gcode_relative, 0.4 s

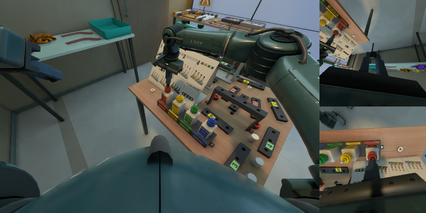R 571 -44 197, 2 2 -100, 64 77 3, 0. L 328 259 399, 60 1 -80, -1 100 1, 17. Base. Head 0 50. Camera 103 0 549, 65 0 -76, 0 -100 0

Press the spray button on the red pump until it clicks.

T1 G91 G1 X-0.8 Y-0.7 Z20.9 A0.1 B0.2 C0.2 S0.0
T2 G91 G1 X-0.1 Y-0.3 Z-0.3 A0.0 B0.0 C0.0 S0.0
